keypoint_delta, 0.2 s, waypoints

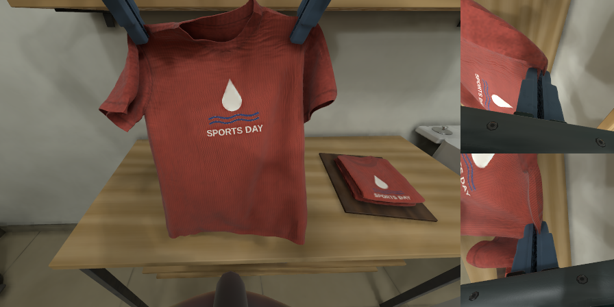R 106 18 329, -20 87 46, -11 -48 87, 3. L -138 18 320, 17 87 47, 5 -48 88, 3. Base. Head 0 38. Camera 1267, 0 62 79, 100 0 0

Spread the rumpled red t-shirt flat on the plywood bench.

R504554563490447575488441558 L493554564508434564503455570 B500500500
